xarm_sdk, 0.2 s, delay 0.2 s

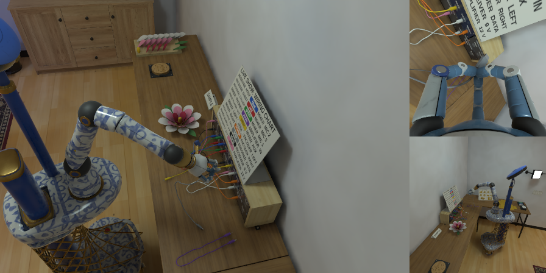R 539 -338 366, 66 -12 -74, 21 -92 33, 0, tips 0 -10 134, 4 2 132, -8 6 134. Base. Camera 66 -951 1430, 38 56 -74, 86 -51 5
arm.set_servo_cartesian([539.0, -337.9, 366.0, 155.9, -35.8, 27.5])
arm.set_gripper_position(1)
arm.move_thumb(0.0, -9.8, 133.5)
arm.move_index(4.5, 2.0, 131.7)
arm.move_middle(-7.6, 5.9, 134.0)
base.move(0.0, 0.0, 0.0)

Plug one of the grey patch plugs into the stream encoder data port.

arm.set_servo_cartesian([545.3, -359.9, 269.9, 155.5, -37.0, 21.9])
arm.set_gripper_position(0)
arm.move_thumb(0.0, 0.7, 126.0)
arm.move_index(-7.6, -4.3, 122.1)
arm.move_middle(6.7, -4.1, 121.4)
